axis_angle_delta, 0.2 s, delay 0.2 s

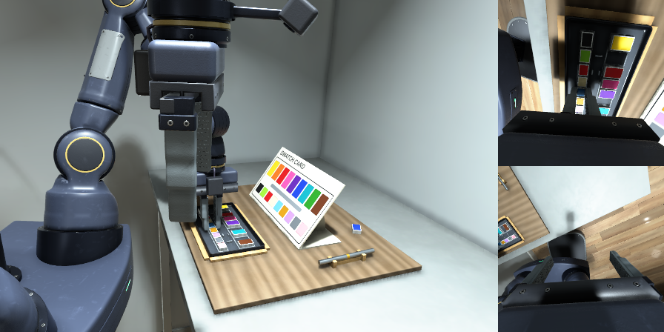R 340 -201 288, 0 0 -100, 0 -100 0, 110. L 320 207 32, 4 -10 -99, 94 34 0, 15. Base. Camera 385 -518 406, 2 95 -31, 100 -1 4

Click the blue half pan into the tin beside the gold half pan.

right position: 0.0 0.0 0.0
left position: 0.1 0.0 0.0; gripper: 3.0
base: 0.0 0.0 0.0
